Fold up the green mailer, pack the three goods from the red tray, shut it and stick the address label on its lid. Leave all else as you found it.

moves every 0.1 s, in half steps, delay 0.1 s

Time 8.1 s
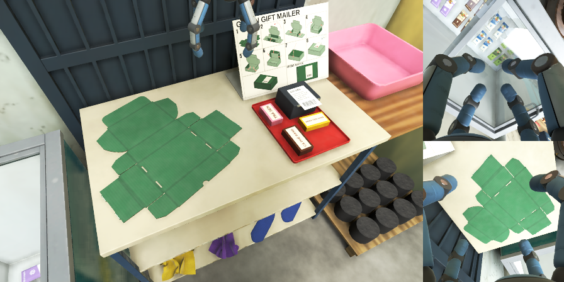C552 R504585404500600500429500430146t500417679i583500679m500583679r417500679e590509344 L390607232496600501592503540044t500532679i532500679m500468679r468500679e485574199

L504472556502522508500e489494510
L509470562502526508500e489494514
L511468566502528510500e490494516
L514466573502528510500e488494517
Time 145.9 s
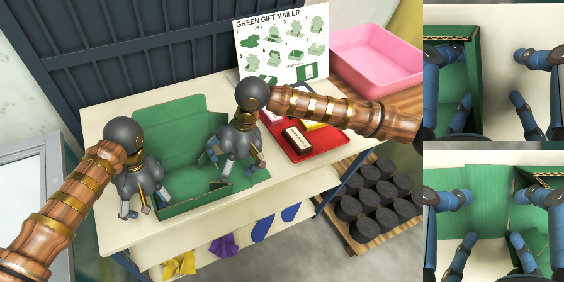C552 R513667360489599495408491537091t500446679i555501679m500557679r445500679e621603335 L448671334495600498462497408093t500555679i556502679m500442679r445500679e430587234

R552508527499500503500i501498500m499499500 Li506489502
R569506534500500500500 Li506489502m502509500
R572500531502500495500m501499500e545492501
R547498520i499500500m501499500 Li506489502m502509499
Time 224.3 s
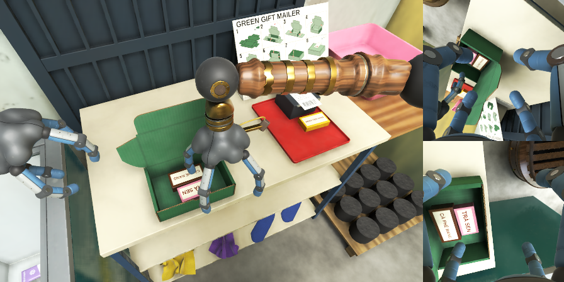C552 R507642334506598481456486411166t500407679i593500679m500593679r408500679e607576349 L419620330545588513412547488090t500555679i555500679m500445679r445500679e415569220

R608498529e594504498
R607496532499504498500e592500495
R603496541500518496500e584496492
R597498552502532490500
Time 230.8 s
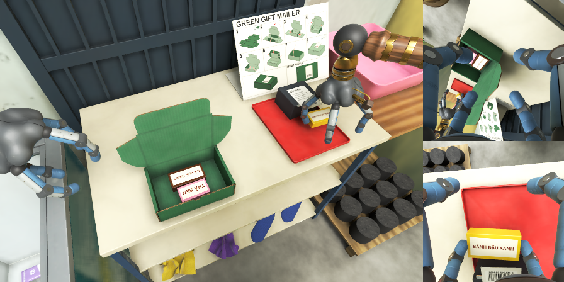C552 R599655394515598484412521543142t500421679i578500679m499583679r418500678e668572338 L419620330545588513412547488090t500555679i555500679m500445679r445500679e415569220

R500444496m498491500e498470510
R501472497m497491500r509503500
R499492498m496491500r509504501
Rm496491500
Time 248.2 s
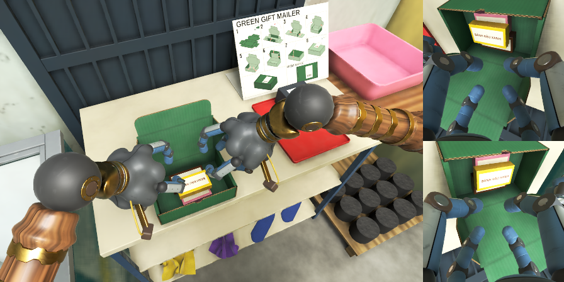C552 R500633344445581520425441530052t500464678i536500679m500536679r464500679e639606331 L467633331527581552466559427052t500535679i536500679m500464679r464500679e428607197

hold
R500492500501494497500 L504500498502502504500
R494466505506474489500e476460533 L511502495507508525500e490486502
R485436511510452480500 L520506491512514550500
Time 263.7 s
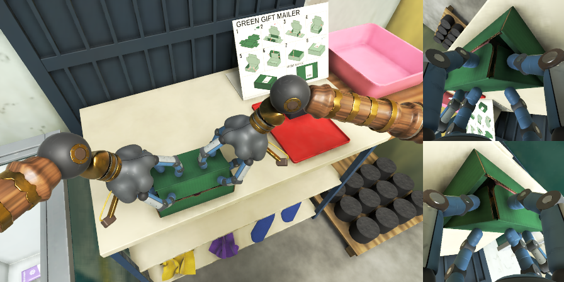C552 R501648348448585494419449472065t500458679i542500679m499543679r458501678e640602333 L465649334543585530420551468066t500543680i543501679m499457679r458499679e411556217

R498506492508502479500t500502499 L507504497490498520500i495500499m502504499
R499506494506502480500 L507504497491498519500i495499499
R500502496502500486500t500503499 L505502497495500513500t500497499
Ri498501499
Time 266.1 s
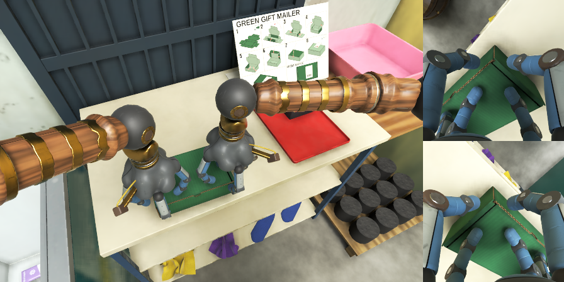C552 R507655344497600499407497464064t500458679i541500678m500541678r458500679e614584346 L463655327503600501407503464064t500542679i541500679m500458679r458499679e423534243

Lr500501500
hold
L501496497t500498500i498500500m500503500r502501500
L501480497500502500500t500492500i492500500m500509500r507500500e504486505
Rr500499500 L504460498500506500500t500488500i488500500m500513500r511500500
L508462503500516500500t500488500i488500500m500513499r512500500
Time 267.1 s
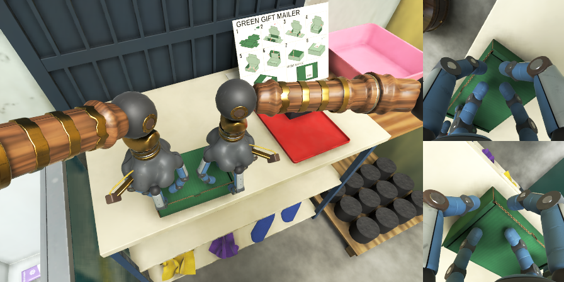C552 R507655344497600499407497463064t500458679i541500678m500541678r458500679e614585346 L465648328502600501402502480032t500526679i527500679m500474679r472500679e424530244

L512500508501536502500t500498500i497500500m500503500r502500500e513506518
L511500506501534502500t500498499i496500498m500504498r504500498
L510498507501534502500t500489495i483500491m500516492r516500492
L510502507501536502500t500500501i500500501m500499501r499500501
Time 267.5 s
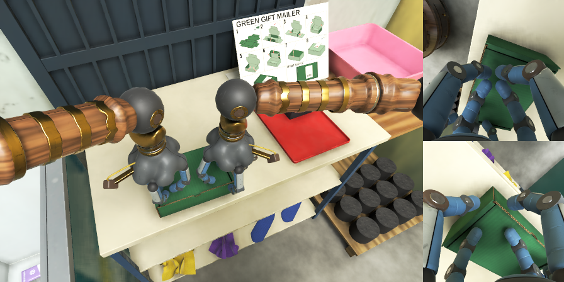C552 R507655344497600499407497464064t500458679i541500678m500541678r458499679e614584346 L467649331502600500400502508015t500518677i517500677m500483677r482500677e426530246

Rr500501500 L512506508501534502500t500499499i497500499m500502499r502500499
L511518506501528502500t500496498i493500496m500507496r506500497
L508530503501520502500t500501501i502500501m500498501r497500502e513522518
L503528501501512502500t500495498i493500496m501507497r507500497
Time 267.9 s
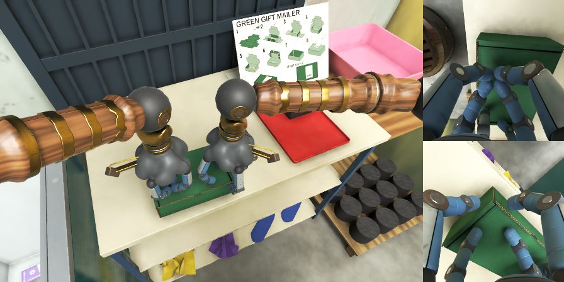C552 R507655344497600499407497464064t500458679i541500678m500541678r458500679e614584346 L469651333500600500407500536007t500514676i512500675m499487675r486500675e427533249

L502518499t500499500i498500500m501501500r501499500
L501510497500500500500t500504502i506500503m501495503r496499503
L501506497
Lt500504502m500495503
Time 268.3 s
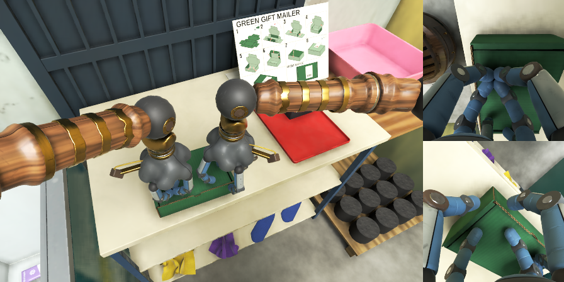C552 R507655344497600499407497464064t500458679i541500678m500541678r458500679e614584346 L470656333500600500409500541007t500514677i512500676m500487676r487500676e428536250

L501502497
Rr500500501 Lt500503502r497500502
Lt500504502m500498501r496500502
R502496499t500503500i499500501m500499501r502500501
R516468506506496499500t500509500i493500501m500493501r507500500 Lt500505502r495500502
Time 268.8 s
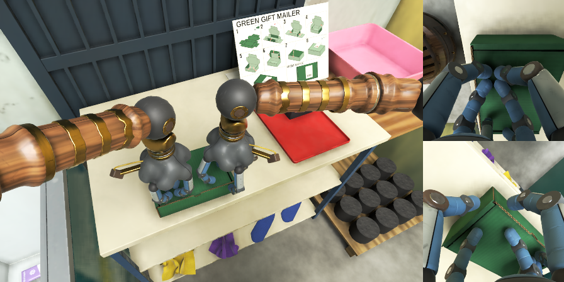C552 R507655344497600499407497464064t500458679i541500678m500541678r459500679e614584346 L470656333499600500409500541012t500515678i517500678m500483678r485500678e428536250

R534436515513492500500t500513499i489500500m500489500r513500499
R559440528522488501500t500511500i488500500m500487500e550454518 Lt500505503m500497501
R580464540532484498500t500507497i488500495m500488495r512500495e573456515 Lt500505503r495500502
R593480543537480498500t500501500i498500500m500498500r501500500e584464505 Lr495500503
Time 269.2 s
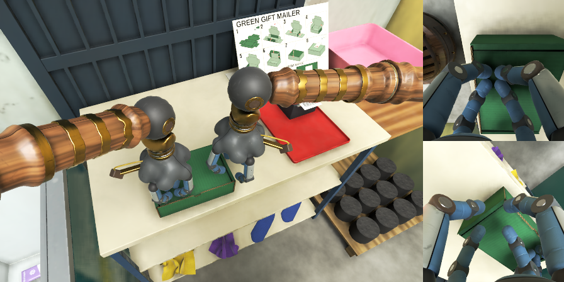C552 R512646347496600506409499460046t500468679i534500679m500535679r466500679e621578348 L470656333500600500409500541014t500516678i517500678m500483678r484500678e428536250

R594482545537478498500t500503499i496500498m500496498r503500499e590466498 Lt500505503r495500503
R594482545537480498500t500512495i484500493m500483493r515500493e594462494 Lt500505503
R594484545539480498500t500500501i500500501m500500501r500500501e594458489 Lt500505503m500501500
R592486546539480498500t500506497i491500496m500491496r509500496 Lt500506503
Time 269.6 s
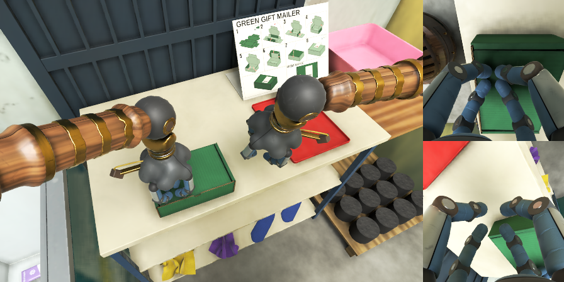C552 R535641360493593536417515447029t500475677i525500676m500524676r475500676e643570348 L470655333499600500409500541016t500517679i518500679m500481679r483500679e428536250

R590490546537480498500t500493504i509500505m500510505r491500505
R590502551537482498500
R587514554537482498500r493500504
R583520556537480498500 Lr495499502
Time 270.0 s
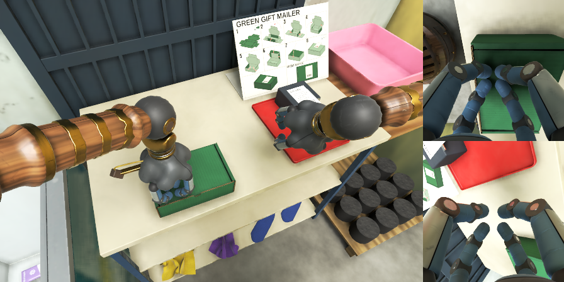C552 R555639372487579560426532441030t500475678i524500677m500524677r475500677e666562342 L470655333499600500409499541015t500517679i518500679m500482679r482500679e428536250

R584522558538480500500t500499500e587492446 Lt500506502
R584524558536480501500
R585526560536480501500 Lt500507502
R582526559538482500500
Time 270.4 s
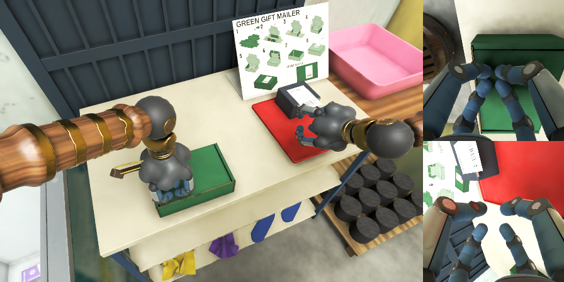C552 R574644386476560576435549441036t500472679i527500679m500528679r472500679e686560330 L470655333499600500409499541016t500518679i518500679m500482679r482500679e428536250

R579524556535482499500
R565526549529484500500 Lt500505503
R546528543522488501500e523540459
R523532536513494500500 Lt500504503
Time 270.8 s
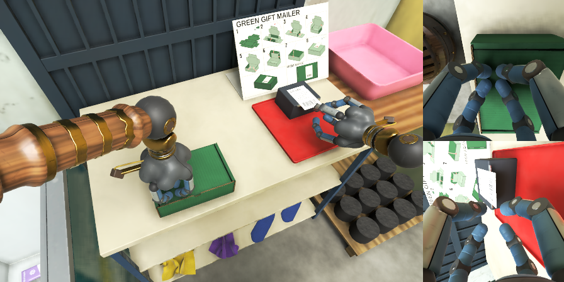C552 R589648397467542585443562447036t500472679i527500679m500528679r472500679e700566315 L470655333499600500409499541018t500519679i518500679m500482679r482500679e428536250

R503534530505498502500 Lr496499502
R495522518503500501500 Lt500504502
Lt500504502
R499498498500500500500
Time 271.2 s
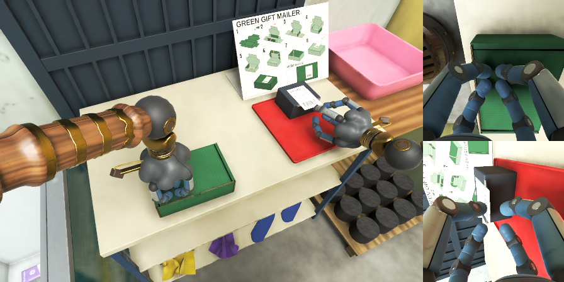C552 R593655405463534586445567450036t500472679i527500679m500528679r472500679e700573312 L470655333499600500409499541017t500518679i518500679m500482679r481499679e428536250

hold
Lr497500502
R493500510
R486502522
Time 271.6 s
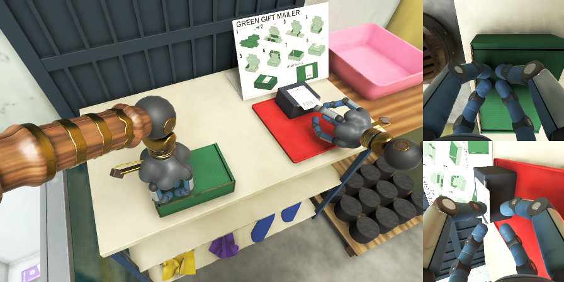C552 R593655405463534586445567450036t500472679i527500679m500528679r472500679e700573312 L470655333499600500409499541017t500518679i518500679m500482679r481499679e428536250

R482502528 L499506498
R484502527 Lt500503501
R487500528
R486498526 Lr497501501
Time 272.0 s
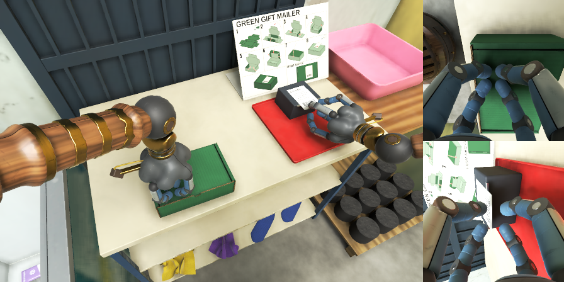C552 R590656411463534586445566450036t500472679i527500679m500528679r472500679e696574316 L470655333499600500409499541017t500518679i518500679m500482679r482499679e428536250

R492498515
R496498502
hold
hold
Rt500505500i495500500m500495500r505500500 Lt500502502
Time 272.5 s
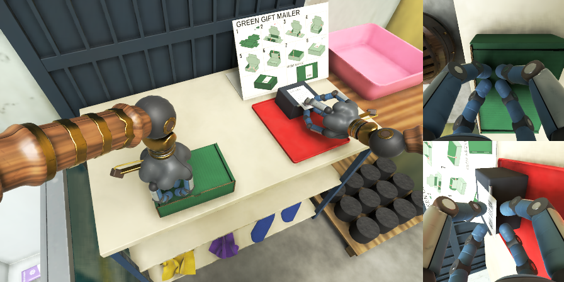C552 R588656415463534586445566450036t500472679i527500679m500528679r472500679e693574318 L470655333499600500409499541017t500519679i518500679m500482679r482499679e428536250

hold
Rt500505500m500495500r505500500
Rt500505500i495500500m500494500r506500500 Lr498501501
Rt500505500i495500500m500495500r505500500 Lt500503501
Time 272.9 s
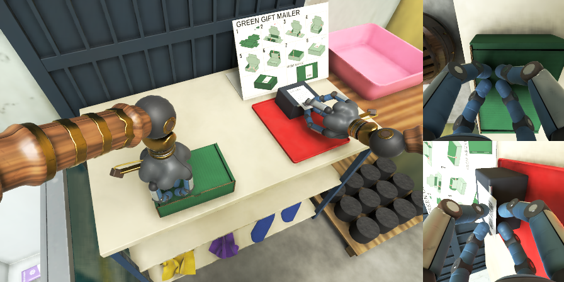C552 R588656415463534586445567450027t500477679i523500679m500524679r477500679e693574318 L470655333499600500409499541016t500518679i518500679m500482679r481500679e428536250

Rt500505500i495500500m500494500r506500500 Lr499501501
Rt500505500i494500500m500494500r506500500
R499496498t500505500i494500500m500494500r506500500 Lr499501501
Rt500505500i494500500m500494500r506500500 Lt500502501
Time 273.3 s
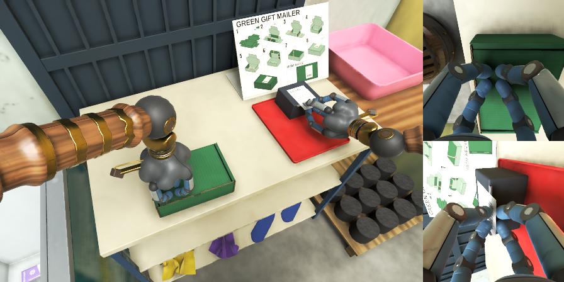C552 R588656415463534586445567450014t500484679i517500679m500517679r483500680e693574318 L470655333499600500409499541017t500518679i518500679m500482679r481500679e428536250

R499498498t500505500i494500499m500494499r507500499
Rt500505500i494500499m500493499r507500499 Lr500501501
Rt500502499i496500498m500496498r505500498
Rt500506495i489499493m500489493r511500493
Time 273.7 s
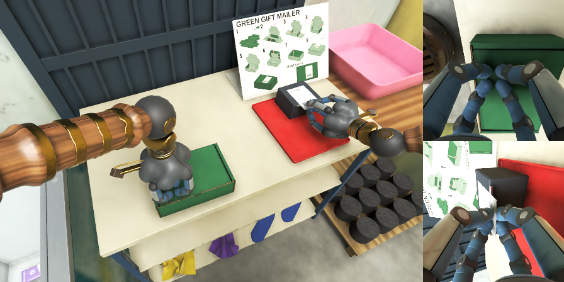C552 R588656415463534586445567450006t500488680i513501680m500513680r487500681e693574318 L470655333499600500409499541017t500518679i518500679m500482679r482500679e428536250

Rt500510492i483499489m500483488r517500488 Lt500501500
Rt500512492i482500488m500481488r520501487
Ri484501490m500484490r519502488 Lr499500500
hold
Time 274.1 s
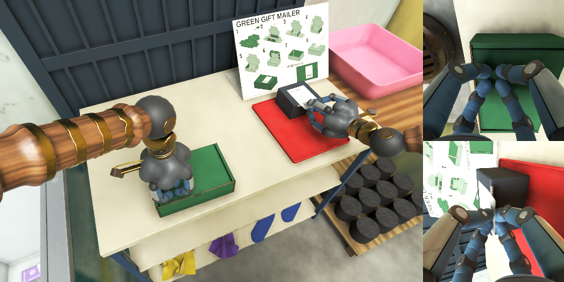C552 R588656416463534586445567450002t500488678i511499678m500510678r488499679e693574318 L470655333500600500409499541017t500519679i518500679m500482679r482501679e428536250

hold
R498492501t500511494 Lt500500501
R497480503 L497502495
R496472506
R494466507 L500500496
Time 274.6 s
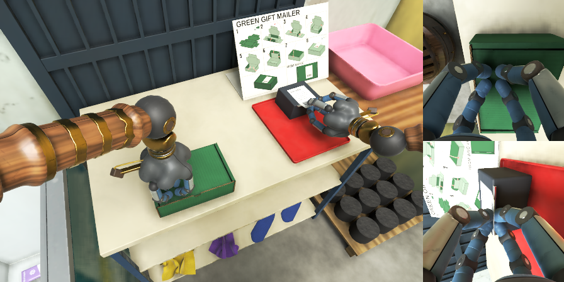C552 R588655416463534586445567450002t500489678i511500678m500510678r489500679e694573319 L470655333499600500409499541017t500518679i518500679m500482679r482500679e428536250

R493460510
R492458515 L500498496t500501500
R492458515 L498496496r501500500
R494456511e491462519 L498494496
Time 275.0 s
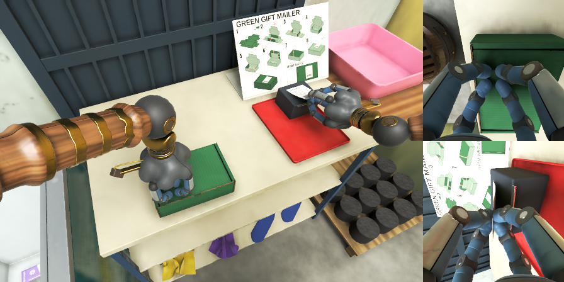C552 R586647419463534586445567450002t500489678i511500678m500510678r489500679e693567322 L470655333499600500409500541016t500518679i518500679m500482679r482500679e428536250

R493456510 L501494497t500499500
R494456507 L501494497
R497454503 L501494497
R494454496 L498490496
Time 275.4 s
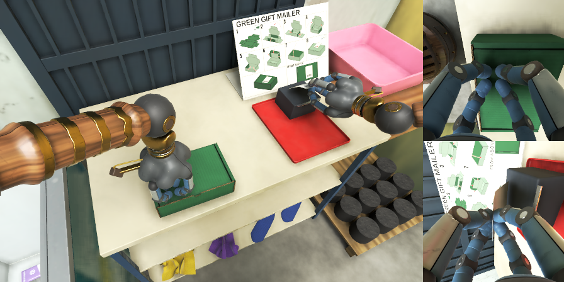C552 R585637422463534586445566450002t500489678i511500678m500510678r489500679e693558324 L470654333499600500409500541016t500518679i518500679m500482679r482500679e428536250

R475470474 L498486496
R453490451 L499484498
R444500442500502500500e467520524 L497484499
R443502443e465522525 L495486503
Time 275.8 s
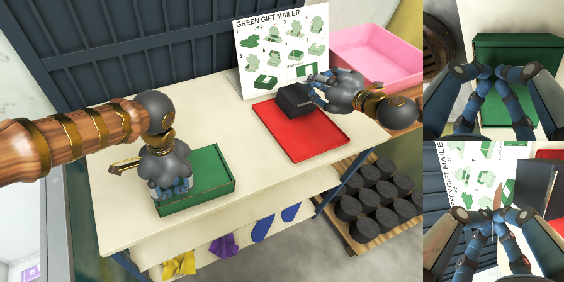C552 R580631417463535586445566449002t500489678i511500678m500510678r489500679e692555326 L470652333499600500409500541016t500518679i518500679m500482679r482500679e428534249

R442502441e464528523 L494488505
R442502441e462532522 L492488506
R443500443e460530523 L490488507
R443500443e454532524 L490490507
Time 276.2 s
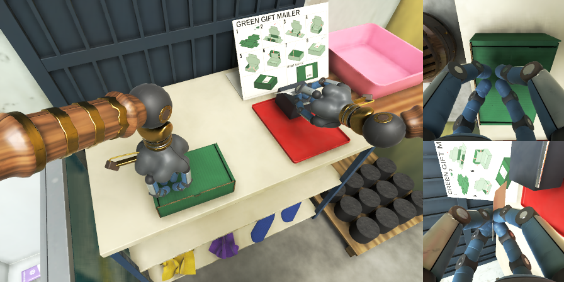C552 R567632404463535586444566450002t500489678i511500678m500510678r489500679e685560331 L468649335500600500409500541016t500518679i518500679m500482679r482500679e428533249

R443502443500502500500i486500492r518500489 L490492507
R442502441 L491492509
R442500441 L491492509e505502506
R443500443 L490492507e505500506
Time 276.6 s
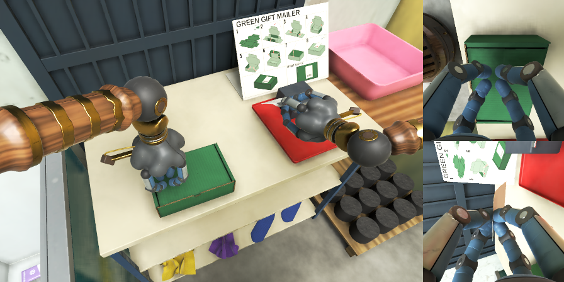C552 R555633392464535587444566450002t500489678i511500678m500510678r489500679e676567335 L466647337500600499409500541016t500518679i518500679m500482679r482500679e428533250

R443500443t500511493m501486491 L490492507e505504506
R444502442503502501500 L489492510e506506508
R444502442 L489492510e505506506
R442500441 L490492507e504506505
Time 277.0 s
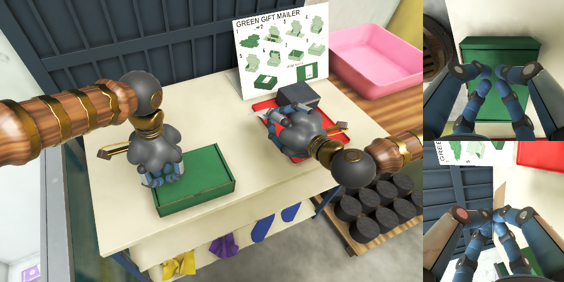C552 R544633381464535587444566450002t500489678i511500678m500510678r489500679e664576339 L464646339500600499409500541016t500518679i518500679m500482679r482500679e429532251

R442502441 L490492507e504506505
R442500441500502500500 L491490509e505504506
R443500443 L491492509e508504507
R444502442e425542504 L490492507e506506508
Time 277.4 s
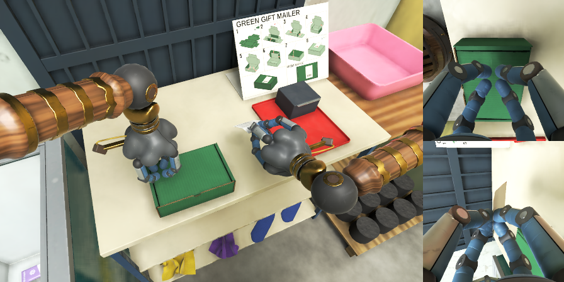C552 R529634367465534587443566451002t500489678i511500678m500510678r489500679e649585340 L462644342500600499409500541016t500518679i518500679m500482679r482500679e429532251

R444502442e422534499 L488490508e505506506
R441498444 L489488510
R437506450 L493494508
R434506458 L491492509
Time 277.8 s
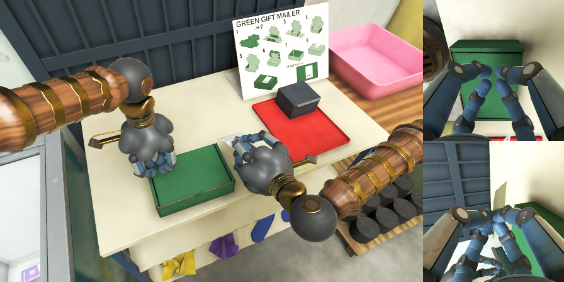C552 R518634356465534587443566451002t500489678i511500678m500510678r489500679e632594340 L459643344500600499409500541016t500518679i518500679m500482679r482500679e430532252

R430508464m501486492r519500488 L491492509
R429510467 L491492509
R428510469 L491492509
R428508469500500500500 L491492509
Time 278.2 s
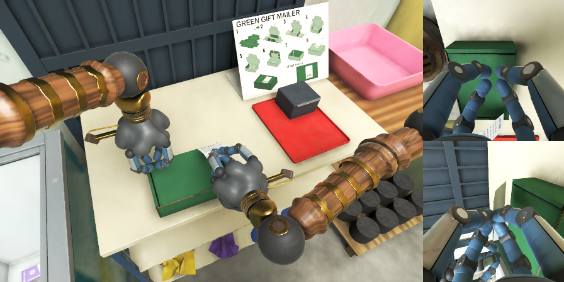C552 R501637347466534587443566452002t500489678i511500678m500511678r489500679e614601337 L457641347500600499409500541016t500518679i518500679m500482679r482500679e431533253

R428508469e421512482 L491492509
R434508471 L493492508
R461502483 L497494503
R490500492
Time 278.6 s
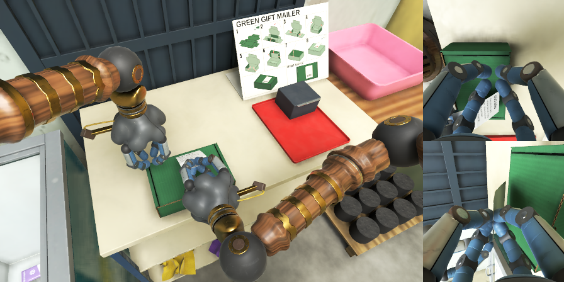C552 R485639340467535588443567452002t500489678i511500678m500511678r489500678e597604332 L455640349500600499409500541016t500518679i518500679m500482679r482500679e431533254

hold
hold
L502498499
R502498499
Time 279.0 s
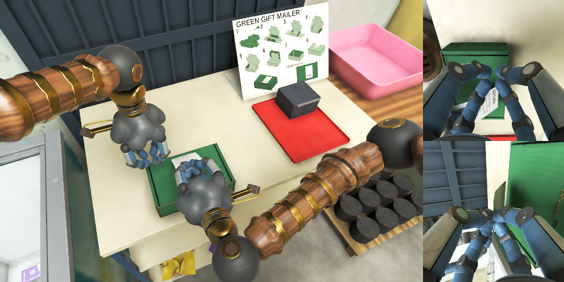C552 R483639339466534587443566452002t500489678i511500678m500511678r489500678e596604332 L455640349500600500409500541016t500518679i518500679m500482679r482500679e431533254

hold
R503498501 L500498500
hold
hold
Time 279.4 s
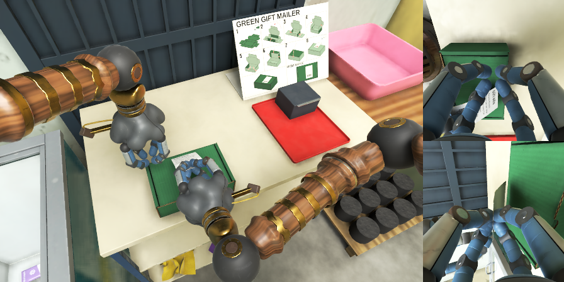C552 R483639340466534587443566452002t500489678i511500678m500511678r489500678e596604332 L454640349500600500409500541016t500518679i518500679m500482679r482500679e431533254

hold
R498512501500502500500
R495526503500504500500
R496526500
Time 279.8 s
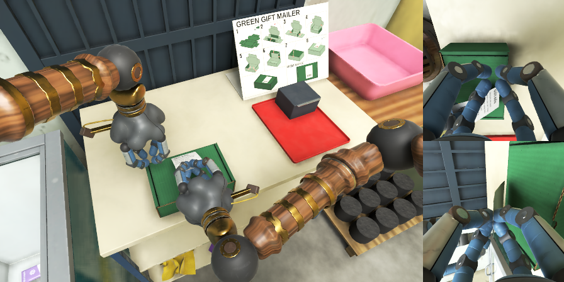C552 R483641340467535588443566452002t500489678i511500678m500511678r489500678e596605331 L454640349500600500409500541016t500518679i518500679m500482679r482500679e431533254

R501520497
R505520496
R506522493
R506522489
